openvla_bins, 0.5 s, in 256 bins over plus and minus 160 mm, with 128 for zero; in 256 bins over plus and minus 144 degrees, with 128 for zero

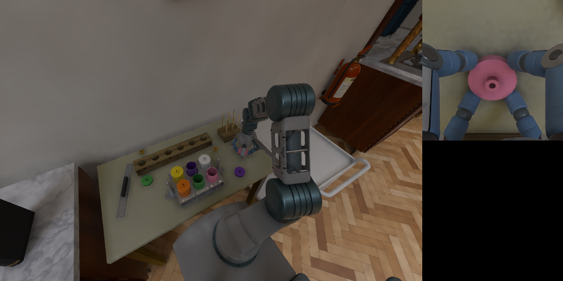R 181 57 920, 0 65 76, -96 -21 18, 52, tips 0 -36 157, 36 0 157, 0 35 158, -35 0 157. Base. Camera 752, 0 -65 -76

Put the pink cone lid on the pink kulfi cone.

97 116 63 128 128 128 57 128 129 128 126 128 127 128 127 127 130 128 127 128 128 128
